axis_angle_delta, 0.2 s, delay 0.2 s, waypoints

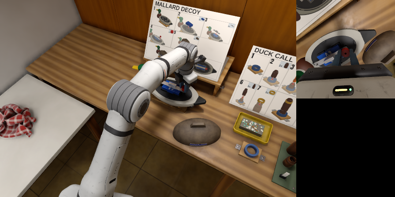R 660 -239 127, 1 0 -100, -70 -71 0, 23. Base. Camera 27 -263 900, 57 19 -80, 20 -98 -9

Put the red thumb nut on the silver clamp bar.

position: 0.0 0.0 -0.4; rotation: 0.01 -0.18 0.98 0.6; gripper: 1.3
base: 0.1 0.0 0.0
